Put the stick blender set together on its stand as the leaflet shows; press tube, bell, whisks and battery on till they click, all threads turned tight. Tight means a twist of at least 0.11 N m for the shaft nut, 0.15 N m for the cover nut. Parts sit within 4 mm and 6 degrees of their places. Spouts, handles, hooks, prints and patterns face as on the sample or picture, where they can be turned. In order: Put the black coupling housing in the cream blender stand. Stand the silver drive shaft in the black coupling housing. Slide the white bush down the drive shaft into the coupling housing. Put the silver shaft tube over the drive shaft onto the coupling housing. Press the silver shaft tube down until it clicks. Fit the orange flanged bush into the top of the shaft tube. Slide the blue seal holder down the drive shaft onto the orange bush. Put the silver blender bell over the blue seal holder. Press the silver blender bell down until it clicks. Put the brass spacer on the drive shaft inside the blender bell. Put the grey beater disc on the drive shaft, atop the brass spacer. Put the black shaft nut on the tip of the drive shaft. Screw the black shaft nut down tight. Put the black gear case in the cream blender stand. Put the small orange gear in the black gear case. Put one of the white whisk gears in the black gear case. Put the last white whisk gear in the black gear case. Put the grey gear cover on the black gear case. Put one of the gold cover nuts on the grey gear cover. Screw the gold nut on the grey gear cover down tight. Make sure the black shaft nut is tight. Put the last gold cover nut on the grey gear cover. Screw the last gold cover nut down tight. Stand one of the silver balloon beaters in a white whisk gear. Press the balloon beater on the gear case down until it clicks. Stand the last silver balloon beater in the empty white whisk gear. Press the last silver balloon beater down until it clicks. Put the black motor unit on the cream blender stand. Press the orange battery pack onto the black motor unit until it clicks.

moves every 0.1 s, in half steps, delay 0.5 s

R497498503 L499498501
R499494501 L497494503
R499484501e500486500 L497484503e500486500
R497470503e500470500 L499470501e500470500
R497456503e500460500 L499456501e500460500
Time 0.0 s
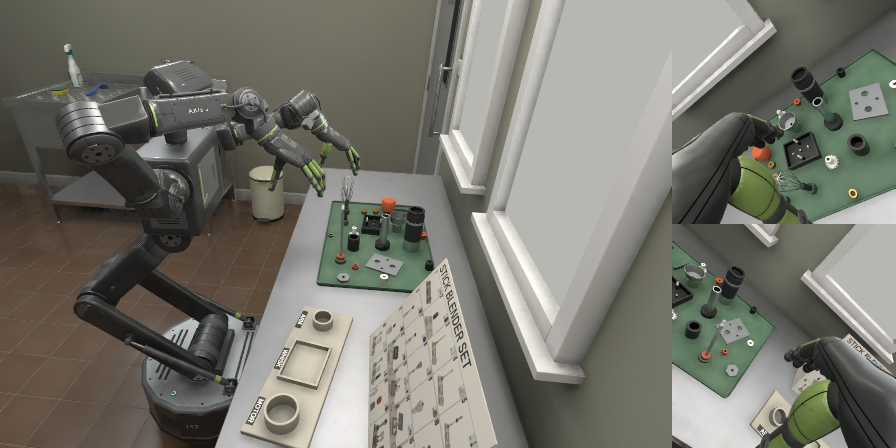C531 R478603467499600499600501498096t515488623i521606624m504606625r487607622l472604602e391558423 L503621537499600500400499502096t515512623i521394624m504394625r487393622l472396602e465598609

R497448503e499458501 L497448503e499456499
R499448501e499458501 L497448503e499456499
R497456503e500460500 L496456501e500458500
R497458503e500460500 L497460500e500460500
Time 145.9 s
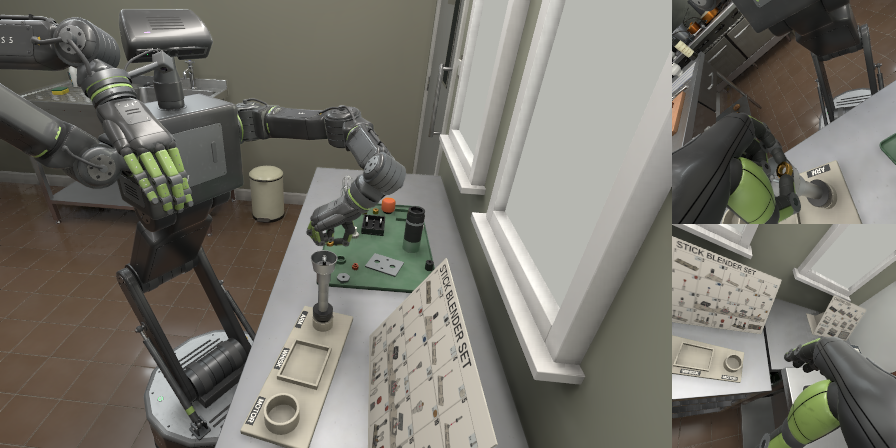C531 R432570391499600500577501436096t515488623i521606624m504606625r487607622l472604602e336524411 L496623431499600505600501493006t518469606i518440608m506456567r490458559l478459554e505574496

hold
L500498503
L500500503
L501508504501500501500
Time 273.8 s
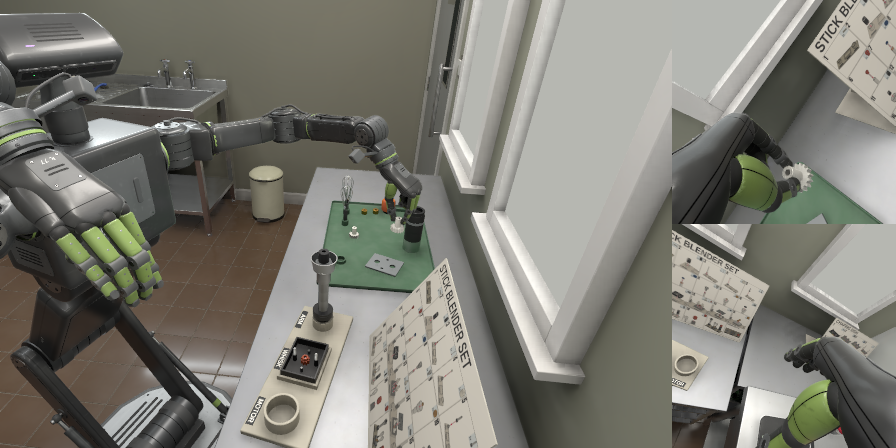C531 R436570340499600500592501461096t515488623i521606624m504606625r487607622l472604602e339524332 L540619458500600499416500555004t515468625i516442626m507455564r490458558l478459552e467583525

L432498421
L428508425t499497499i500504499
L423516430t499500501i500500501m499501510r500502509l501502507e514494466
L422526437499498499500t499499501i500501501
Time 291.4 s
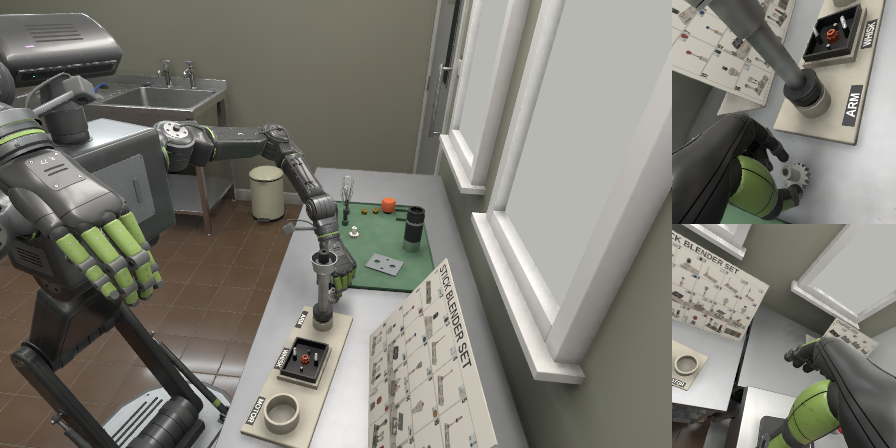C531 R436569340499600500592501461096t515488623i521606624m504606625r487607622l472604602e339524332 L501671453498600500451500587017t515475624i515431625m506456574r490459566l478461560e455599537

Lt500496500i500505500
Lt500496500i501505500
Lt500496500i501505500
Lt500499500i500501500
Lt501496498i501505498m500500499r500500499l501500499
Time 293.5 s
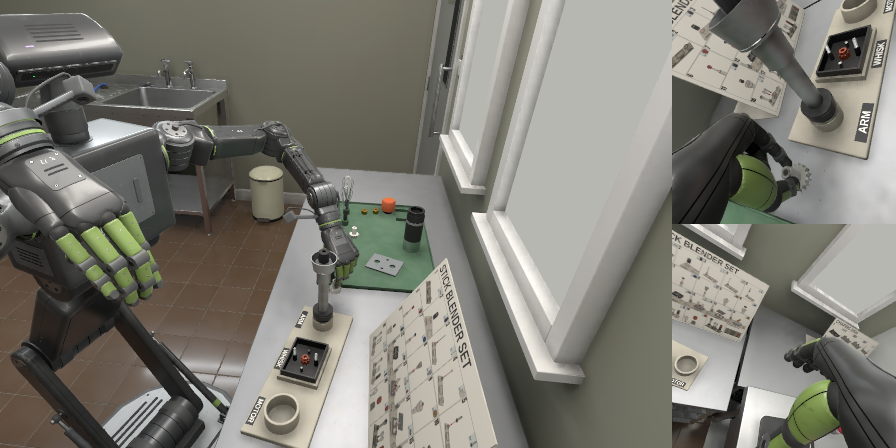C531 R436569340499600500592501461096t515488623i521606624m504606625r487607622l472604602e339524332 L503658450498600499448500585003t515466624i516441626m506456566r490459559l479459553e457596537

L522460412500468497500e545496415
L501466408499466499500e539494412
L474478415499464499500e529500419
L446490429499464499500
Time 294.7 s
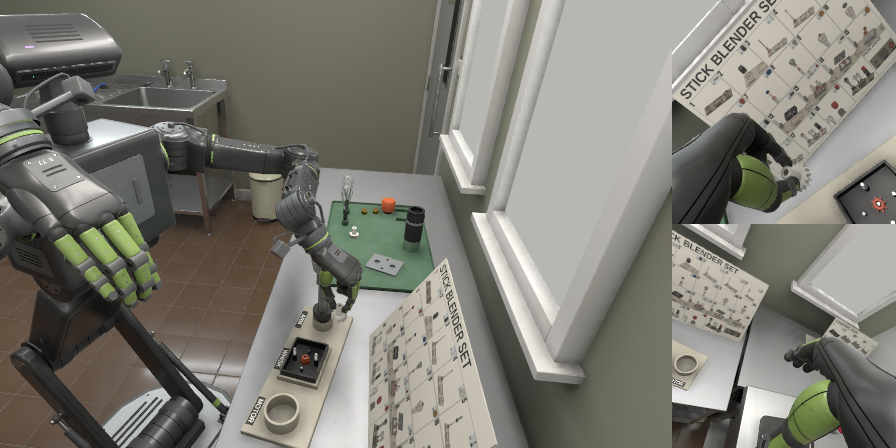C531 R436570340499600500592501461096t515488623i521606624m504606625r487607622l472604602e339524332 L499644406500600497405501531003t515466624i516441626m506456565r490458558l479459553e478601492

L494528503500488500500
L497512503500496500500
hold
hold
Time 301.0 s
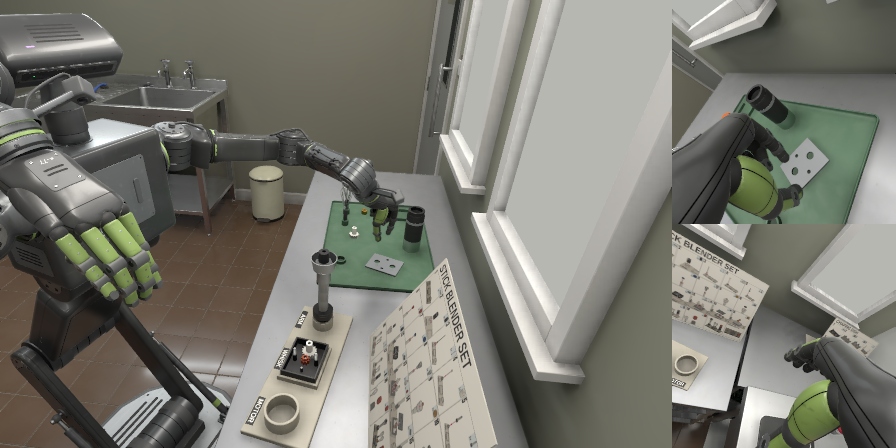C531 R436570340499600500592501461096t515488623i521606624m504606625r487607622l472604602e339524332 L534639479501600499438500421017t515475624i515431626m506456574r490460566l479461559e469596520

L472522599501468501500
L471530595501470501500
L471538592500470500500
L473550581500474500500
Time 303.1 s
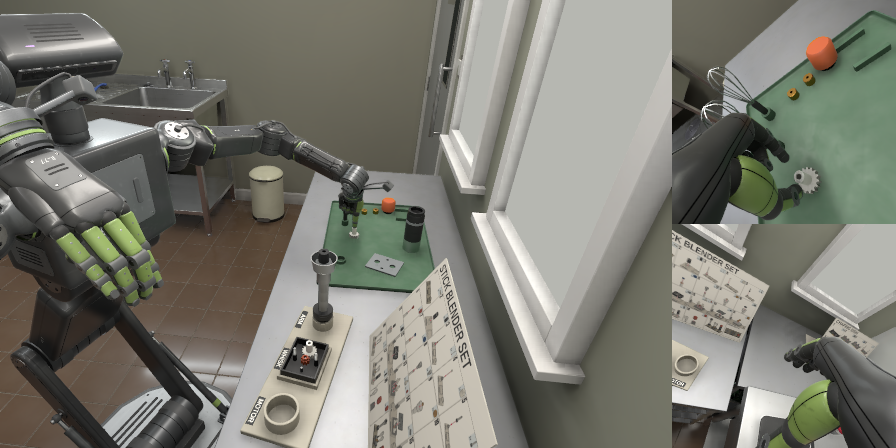C531 R436569340499600500592501461096t515488623i521606624m504606625r487607622l472604602e339524332 L520665533500600500499500400017t515475624i515431626m506456574r490460566l479461559e453598540

hold
hold
Lt500495500i500507500
hold
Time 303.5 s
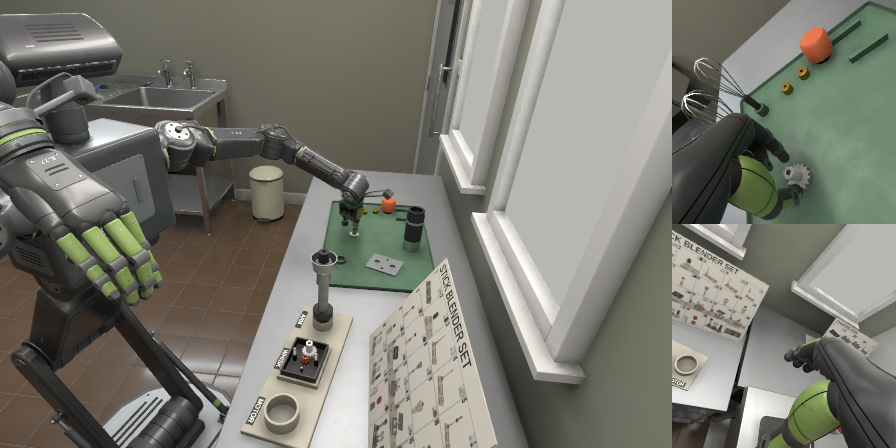C531 R437569340499600500592501461096t515488623i521606624m504606625r487607622l472604602e339524332 L520670533500600500499500400017t515475624i515431626m506456574r490460566l479461559e453600539

Lt500495500i501508499
Lt500495500i501508499
Lt500496500
Lt500495500i500505500
Lt500497499i500502499m500500499
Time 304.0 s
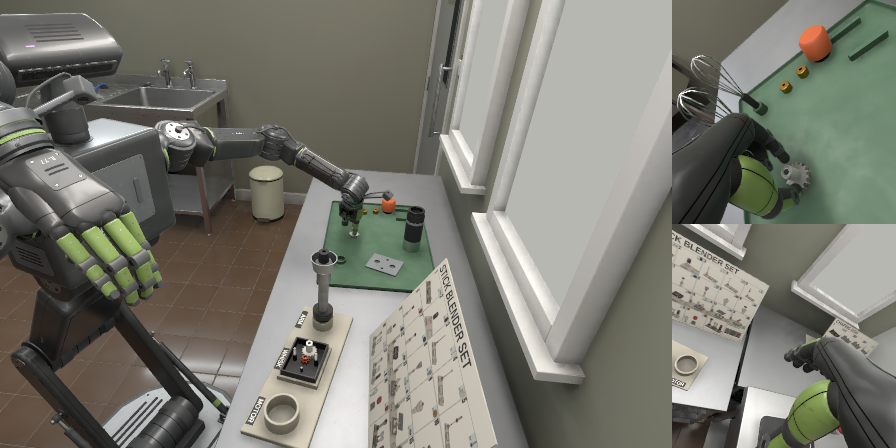C531 R436569340499600500592501461096t515488623i521606624m504606625r487607622l472604602e339524332 L520671533500600500499500400011t515472624i515436626m506456574r490460566l479461559e453600539

Lt501494498i501506498m500500497r500500497l500499498
Ll501500497
Lt500491498i501508498m500500497l501500497
Lm500500497r500500497l501499498
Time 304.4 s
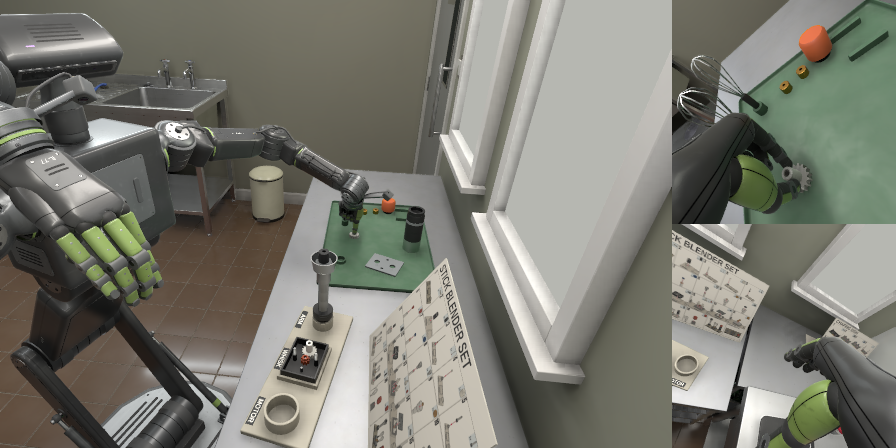C531 R436569340499600500592501461096t515488623i521606624m504606625r487607622l472604602e339524332 L520671533500600500499500400005t515469625i516442626m506456574r490460566l479461559e453600539

Lm500500497l500500498
Lt501492498m500500497r500500497l500500498
hold
Lm500500497r499499498l500499498
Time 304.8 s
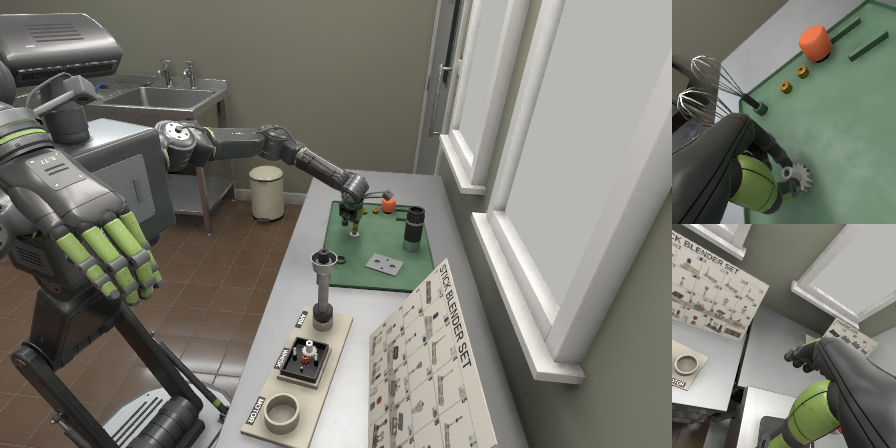C531 R437569340499600500592501461096t515488623i521606624m504606625r487607622l472604602e339524332 L520671533500600500499500400004t515468624i516442626m506456572r491460563l479461557e453600539

L497498497
L496498496
hold
hold
hold
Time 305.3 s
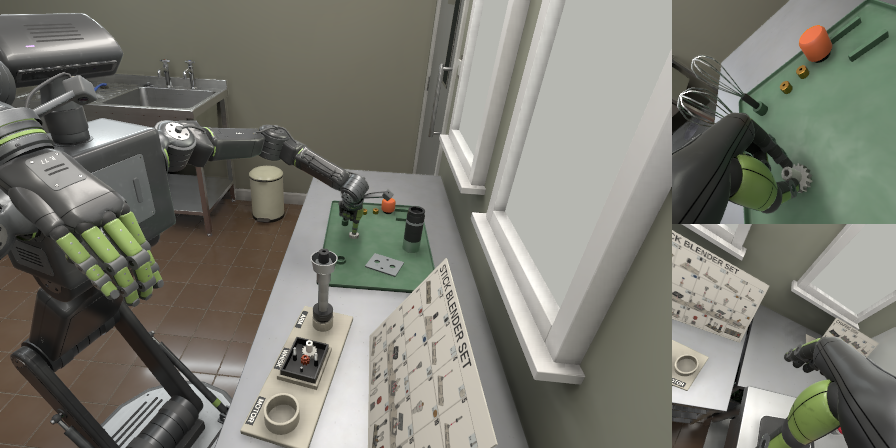C531 R436569340499600500592501461096t515488623i521606624m504606625r487607622l472604602e339524332 L520671533500600500499500400004t514468625i516443626m506456568r491460560l479461554e453600539

L497478500
L499460496e500480506
L500456472500508500500
L500462443500518500500
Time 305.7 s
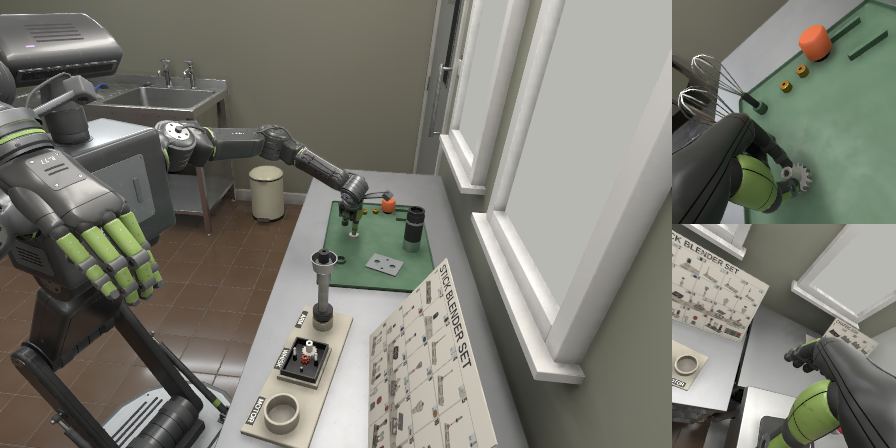C531 R436569340499600500592501461096t515488623i521606624m504606625r487607622l472604602e339524332 L520671532500600500499500400004t514468625i516443626m506456566r490459559l478460553e453600539

L510470419500526500500
L521476405500530500500
L527478397500532500500
L528478398500532500500
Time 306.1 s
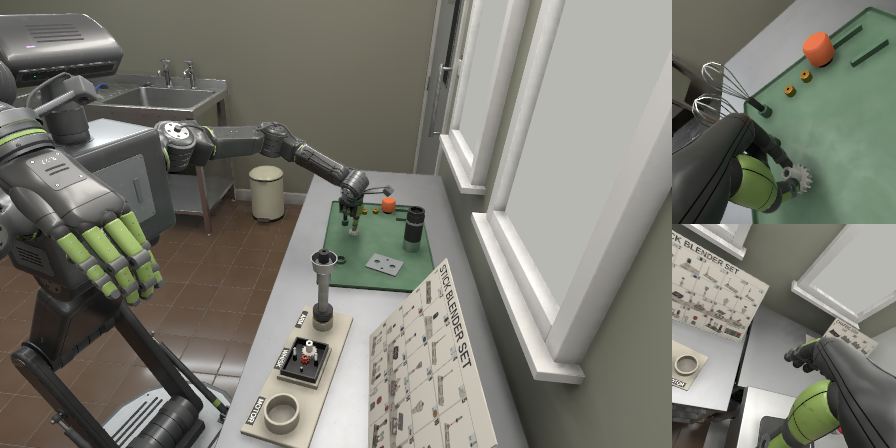C531 R437569340499600500592501461096t515488623i521606624m504606625r487607622l472604602e339525332 L520665530500600500496500400004t514468625i516443626m506456566r490459559l478460553e453597540

L528478398500532500500
L525478398499530499500
L522478398499530499500e535502448
L522478398500532497500t502492498r500499499l500499500e534498446
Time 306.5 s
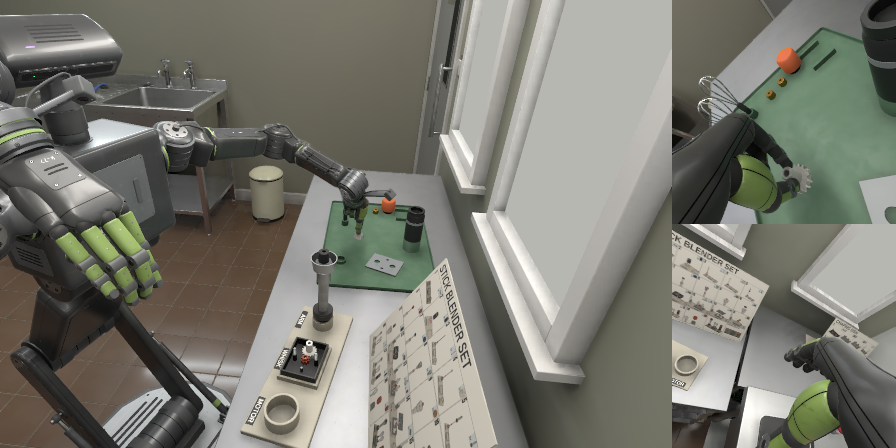C531 R436569340499600500592501461096t515488623i521606624m504606625r487607622l472604602e339525332 L524659511500600500475500403004t514468625i516443626m506456566r490459559l478460553e459599534

L518478397500532497500e532498445
L512478397500532500500
L507478397500530500500
L502478395499530499500
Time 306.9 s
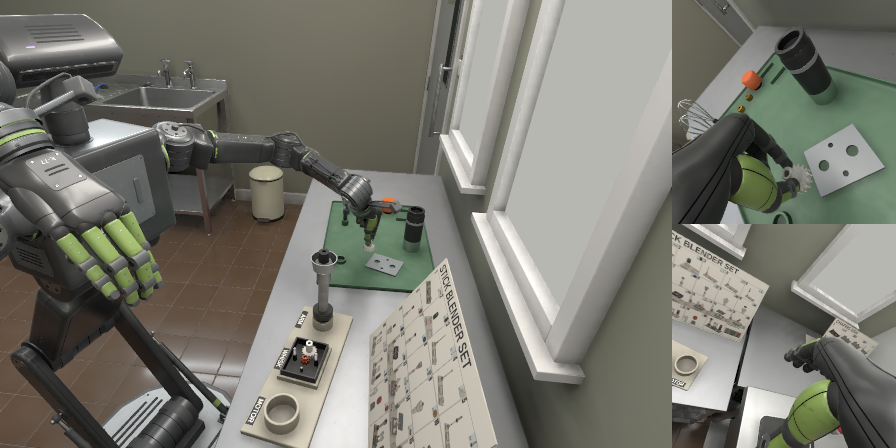C531 R436569340499600500592501461096t515488623i521606624m504606625r487607622l472604602e339524332 L530655488500600500453500412004t514468625i516443626m506456566r490459559l478460553e466601523

L495480397499532499500
L487480397499532499500e518494445
L480482395499532499500e515494445
L471482398500532500500e513494448
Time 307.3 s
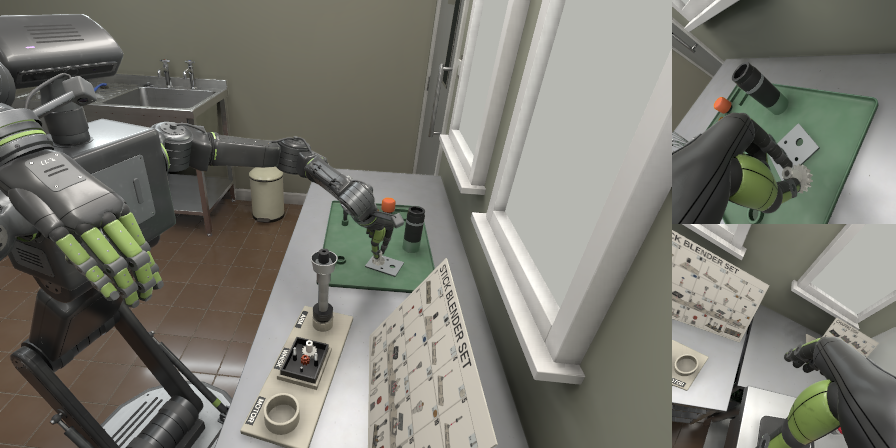C531 R436570340499600500592501461096t515488623i521606624m504606625r487607622l472604602e339525332 L533651465500600500433500426004t515468625i516443626m506456566r490458558l478459553e473600511

L461484403500534500500e510498450
L453486405499534499500e507498456
L446490410499532499500
L439494414499534499500
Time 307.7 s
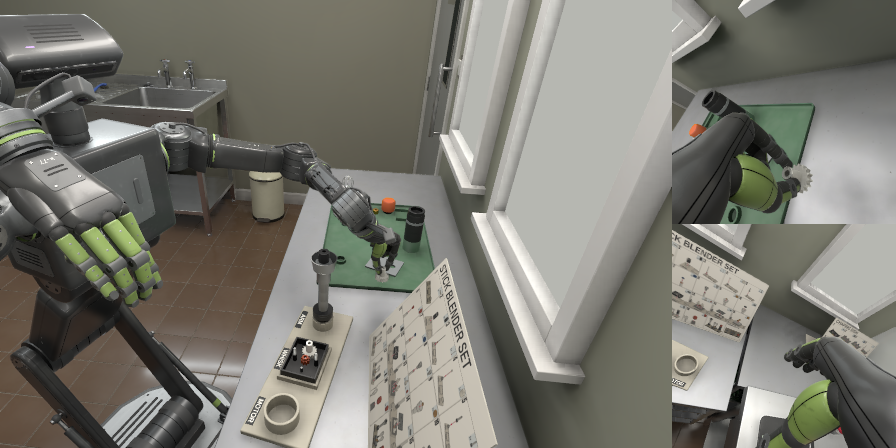C531 R436569340499600500592501461096t515488623i521606624m504606625r487607622l472604602e339524332 L531647442501600499417500444004t515468625i516443626m506456566r490458558l478459553e477600499

L432496421500536500500
L426500424500536500500e500506466
L422508431499536501500e500504466
L419512437499536501500e498506470
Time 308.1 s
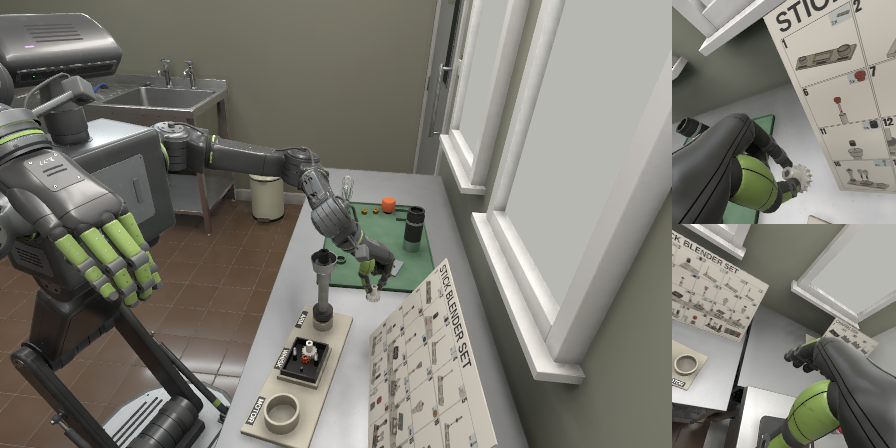C531 R436570340499600500592501461096t515488623i521606624m504606625r487607622l472604602e339524332 L521644421501600499406501466004t515468625i516443626m506456566r490458558l478459553e479599488

L419520442499536499500
L425532451499536499500
L435548463499536501500
L450556476499534501500
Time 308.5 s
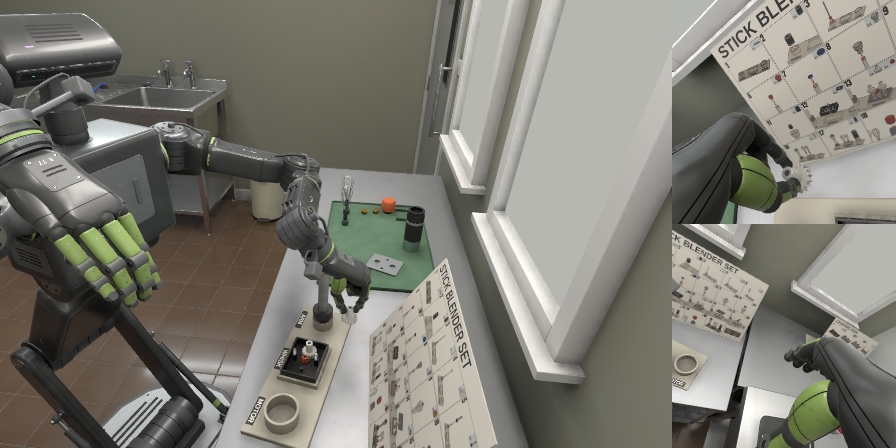C531 R436570340499600500592501461096t515488623i521606624m504606625r487607622l472604602e339525332 L506645404501600498400501493004t515468625i516443626m506456566r490458558l478459553e479601480

L469552489500526500500
L487538499500518500500
L497518503
hold
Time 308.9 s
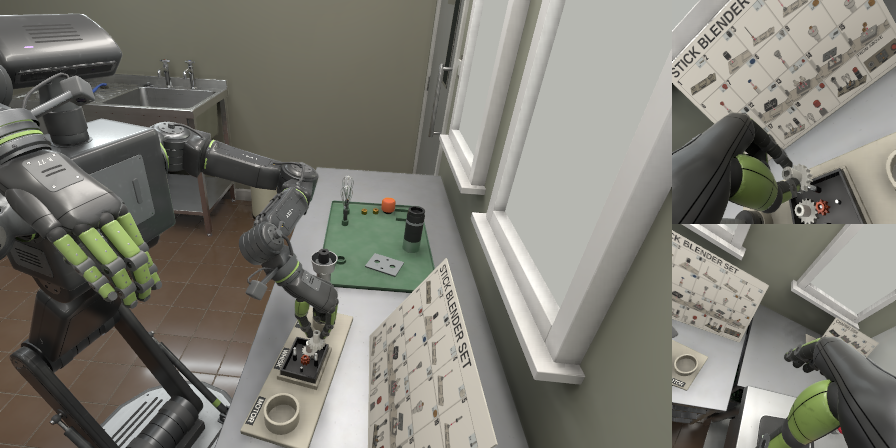C531 R436570339499600500592501461096t515488623i521606624m504606625r487607622l472604602e339525332 L489652393501600497402501521004t515468625i516443626m506456566r490458558l478459553e477605476

L500498503
hold
hold
hold
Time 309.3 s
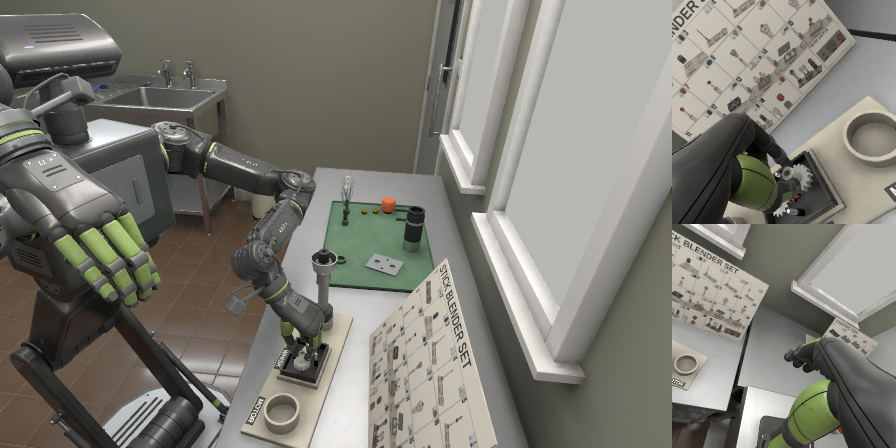C531 R436570340499600500592501461096t515488623i521606624m504606625r487607622l472604602e339525332 L485661391500600498406501535004t515468625i516443626m506456566r490458558l478459553e476610477

hold
L500498506
hold
L500498503
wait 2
L496506504499500501500
L494512506497500503500e499504507
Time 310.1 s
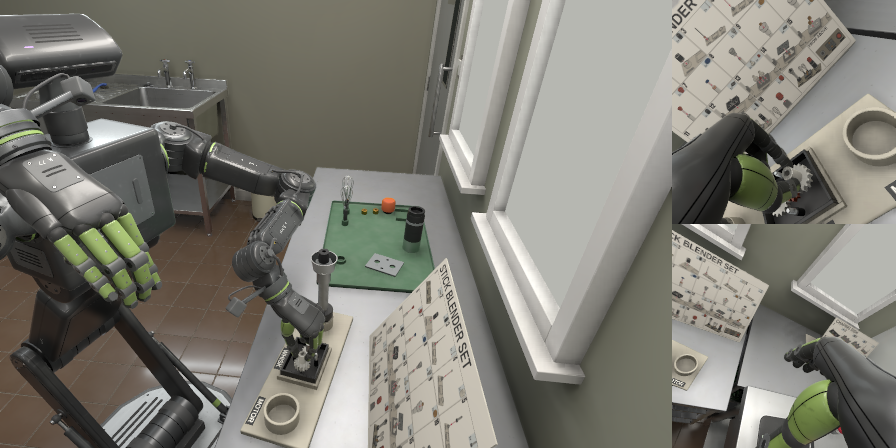C531 R436570340499600500592501461096t515488623i521606624m504606625r487607622l472604602e339525332 L485661391500600497406501534004t515468625i516443626m506456566r490458558l478459553e476610477

L497514506e500500506
L499510504
L499510501
L499510501
L499510501
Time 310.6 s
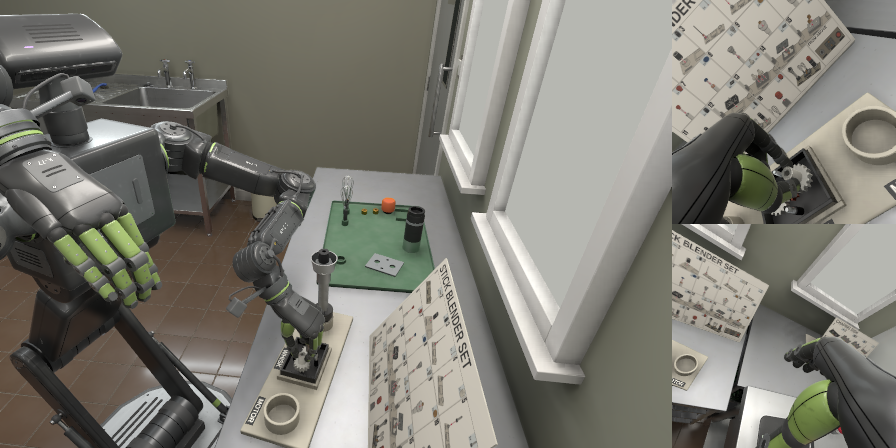C531 R436570339499600500592501461096t515488623i521606624m504606625r487607622l472604602e339524332 L485663391499600497406500534004t515468625i516443626m506456566r490458558l478459553e476610478

L499508501
L499504501
hold
hold
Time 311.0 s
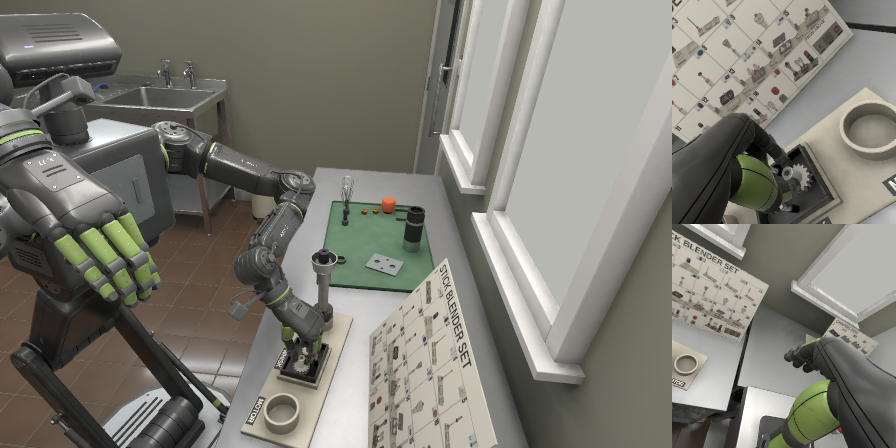C531 R436570340499600500592501461096t515488623i521606624m504606625r487607622l472604602e339524332 L485665392499600496406500534004t515468625i516443626m506456566r490458558l478459553e476611478

Lt500496499i500504499
Lt500501500i500501500
Lt500502500i500498500
Lt500504500i499496500
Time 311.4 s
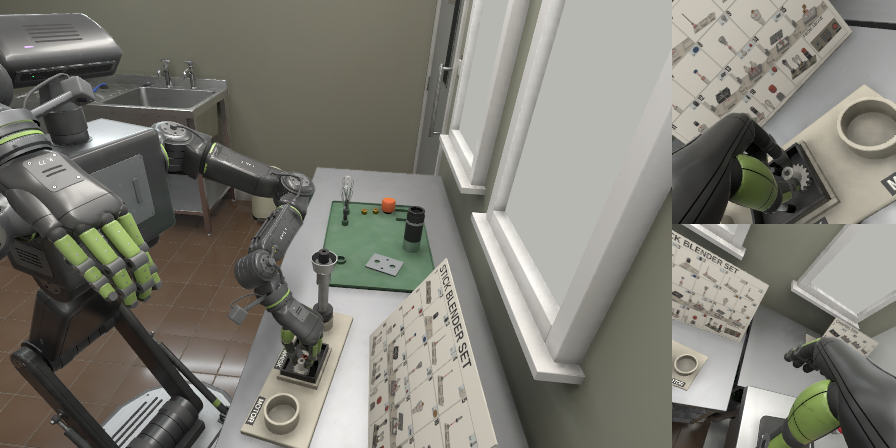C531 R436570340499600500592501461096t515488623i521606624m504606625r487607622l472604602e339524332 L485667391499600496406500534004t515468625i516443626m506456566r490458558l478459553e475612478

Lt500505500i499491500m500500502r500500502l500500501
Li499492500m500501505r500502503
Lt500500499i500496500r500503504l501502503
Lt500498500m500501505r500502504l501502504
Lt500498500m500500502l500500503
Lm500500502r500500502l500500503
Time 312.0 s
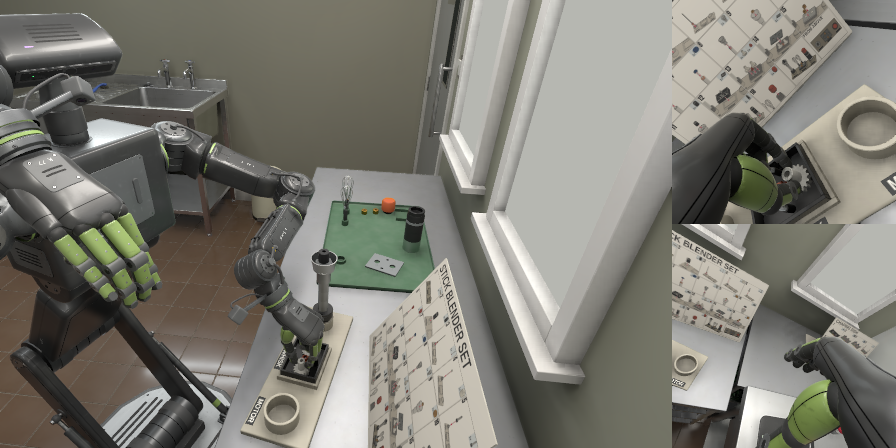C531 R436570340499600500592501461096t515488623i521606624m504606625r487607622l472604602e339524332 L485667391499600496406500534010t515472625i515439626m506456566r490458558l478459553e475612478

L499488501m500500502r500500502
L499472501
L500464503r500499501
L500466503r500499501l500501501
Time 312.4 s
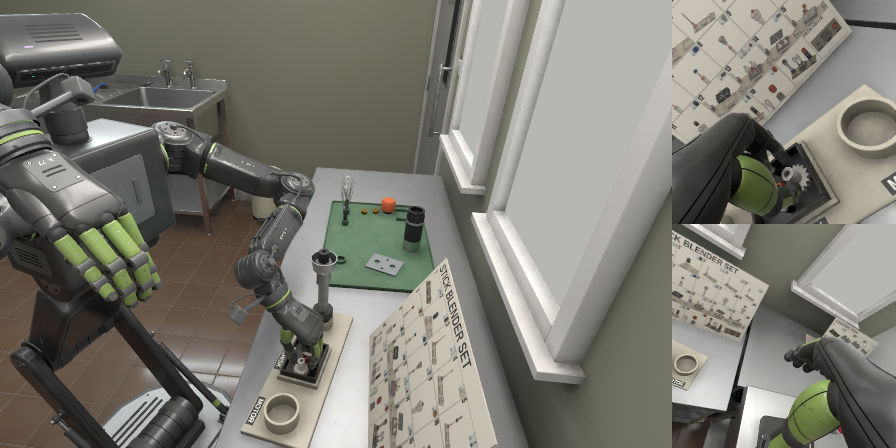C531 R436570340499600500592501461096t515488623i521606624m504606625r487607622l472604602e339524332 L485667392499600496406500534012t515472625i515434626m506457572r490461563l479460557e475612478

L499474501
L499486501
hold
hold
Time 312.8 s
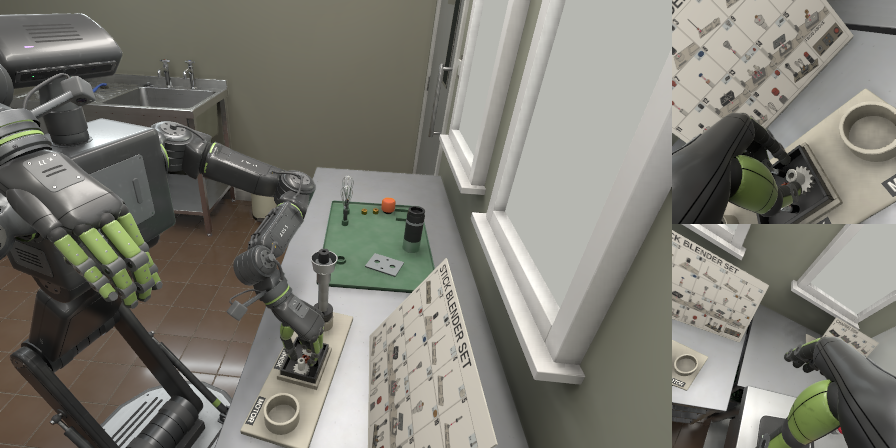C531 R436570340499600500592501461096t515488623i521606624m504606625r487607622l472604602e339524332 L485662391499600496406500534011t515472625i515434626m506457574r490461565l478460559e476610478

Lt500501500i499498500
Lt500509501i499488501
Lt500523502i499474501
Lt500534499i500466498
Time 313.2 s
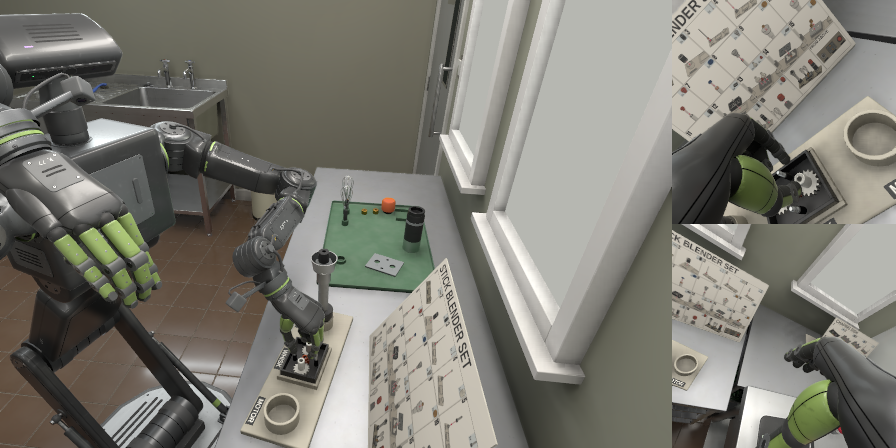C531 R436570340499600500592501461096t515488623i521606624m504606625r487607622l472604602e339524332 L485659391499600496406500534012t515472625i515434626m506457574r490460566l478461560e476609478

Lt500531497i501473496
hold
hold
Li500498500
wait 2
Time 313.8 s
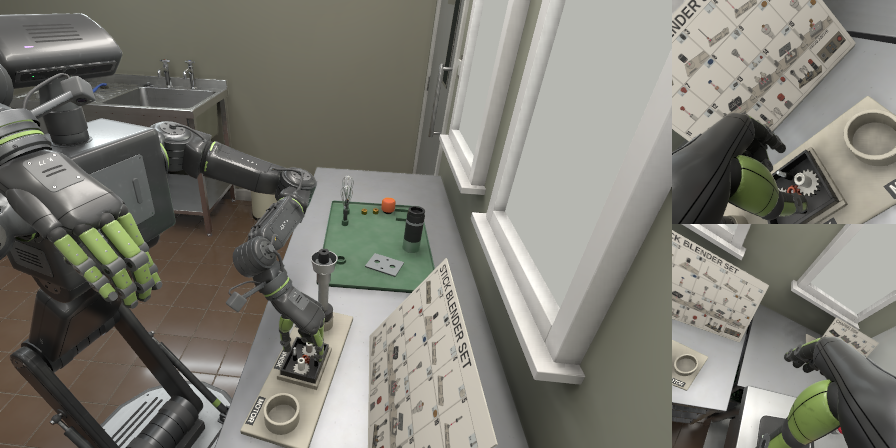C531 R436570340499600500592501461096t515488623i521606624m504606625r487607622l472604602e339524332 L485659392499600496406500534054t515499626i514404626m506457574r490460566l478461560e476609478

L500474506500502500500t500498501i500503501
L500446511t500489501i500512502
L501420518500502500500t500489501e513456516
L504404524t500487501i500514497e514444520
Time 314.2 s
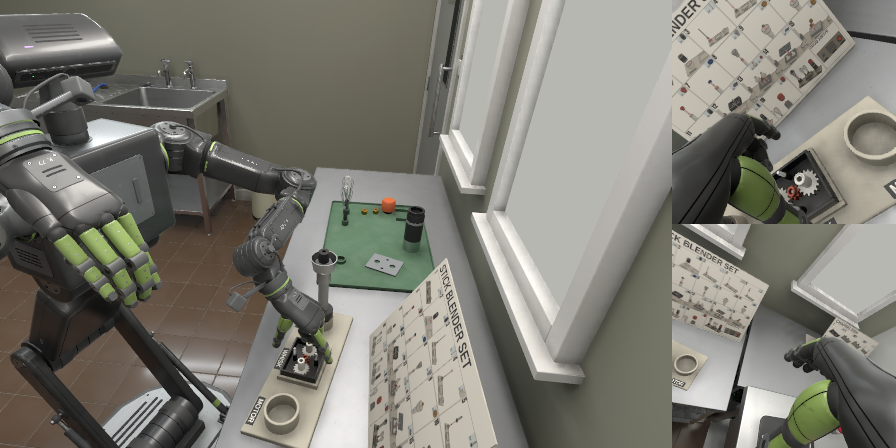C531 R436570340499600500592501461096t515488623i521606624m504606625r487607622l472604602e339524332 L485659392499600496406500534072t515512623i515394623m506457574r490460566l478461560e476609478

L509396534500502500500i500511491
L511398542i500513483
L517408554501504501500t500499497i501511485
L521418566t500496493i501508491
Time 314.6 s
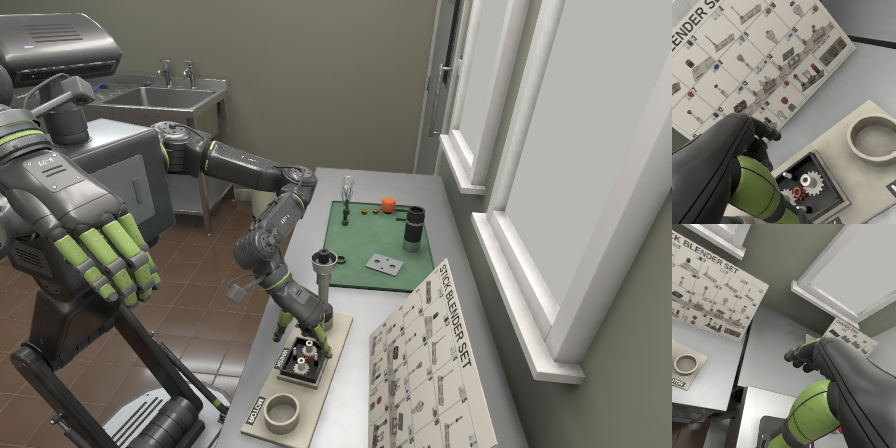C531 R436570339499600500592501461096t515488623i521606624m504606625r487607622l472604602e339525332 L485652393499600496407500536063t515507624i515402625m506457574r490460566l478461560e478603480

L527434581501502499500t501490486i501503498
L533454589501502499500t501489484i500502500e483472588
L538474595t501490488e475482596
L543490599501502501500t499501502i500503499m500500499
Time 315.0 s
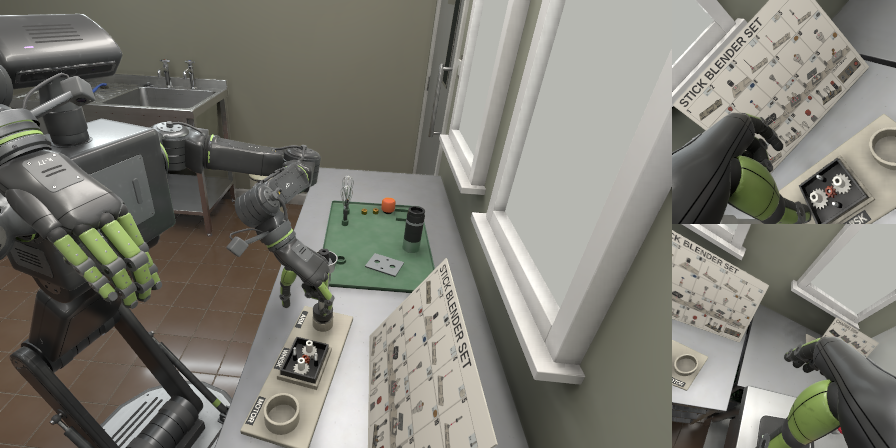C531 R436570340499600500592501461096t515488623i521606624m504606625r487607622l472604602e339525332 L487630400499600496407500537043t515496625i515420613m506457574r490460566l478461560e480592488

L543510599501504501500t499502501i500501500m500499500
L546520596t500498497i500499500
L547530592500502500500t501496495
L548536588500502500500t501496497i500499500
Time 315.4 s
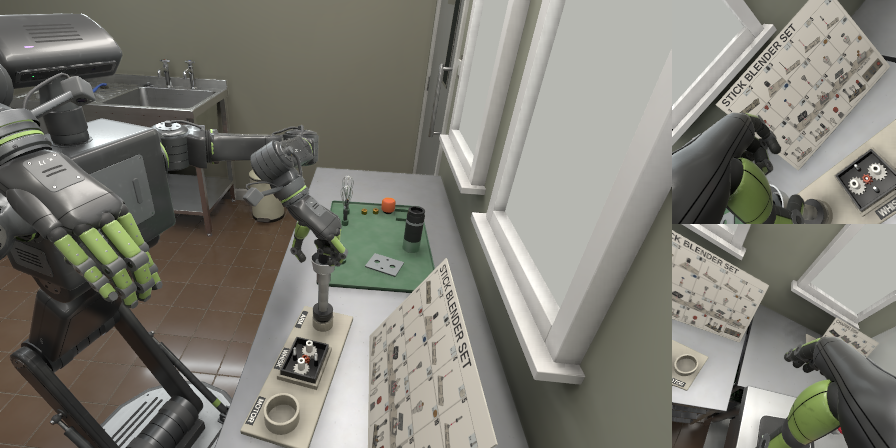C531 R436569340499600500592501461096t515488623i521606624m504606625r487607622l472604602e339524331 L494618418499600497408501539029t516485610i516425608m506457574r490460566l478461560e476586507

L548542585500502500500
L548546582501502499500
L550550578501502499500
L550554575500502500500
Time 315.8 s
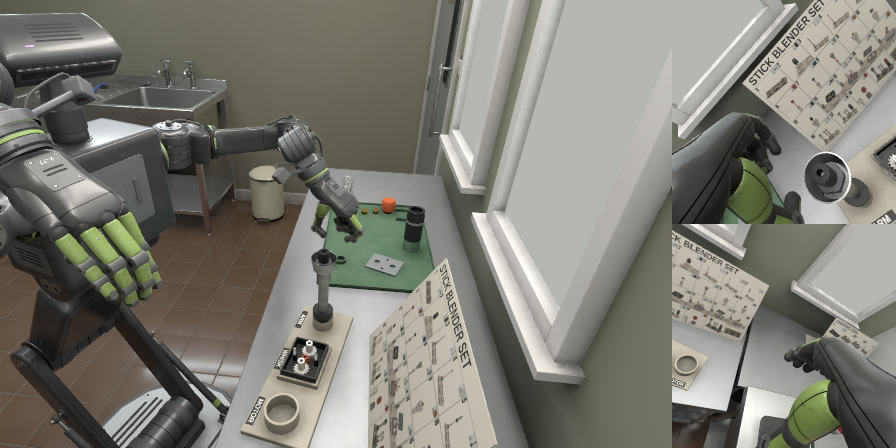C531 R436569340499600500592501461096t515488623i521606624m504606625r487607622l472604602e339524332 L504621439499600498409500541027t516483608i516426607m506456574r490460566l478461560e467589526

L548556573500502500500
L548558571501502499500
L547562566501502499500
L545566565501502499500
